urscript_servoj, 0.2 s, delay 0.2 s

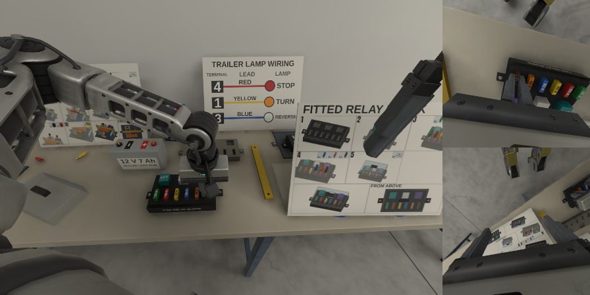R joints 137 44 -99 117 -49 97 -107, 309 -147 325, 0 0 -100, 0 100 0, 110. L joints 101 44 -116 125 -94 70 -77, 340 153 50, 0 0 -100, -39 92 0, 7. Torso joints 429. Base. Camera 119 29 448, 69 26 -68, 35 -94 0
servoj([2.3837, 0.7665, -1.7194, 2.0358, -0.8622, 1.6896, -1.8722]) # right
rq_move(0) # right
servoj([1.7623, 0.7702, -2.0319, 2.1863, -1.6468, 1.2246, -1.3474]) # left
rq_move(238) # left
set_torso([0.429])
set_base([0.000, 0.000, 0.0000])

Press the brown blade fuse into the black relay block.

servoj([2.3848, 0.7668, -1.7188, 2.0376, -0.8619, 1.6892, -1.8712]) # right
servoj([1.7650, 0.7711, -2.0268, 2.1868, -1.6408, 1.2294, -1.3490]) # left
rq_move(210) # left
set_torso([0.430])
set_base([0.000, 0.000, 0.0007])
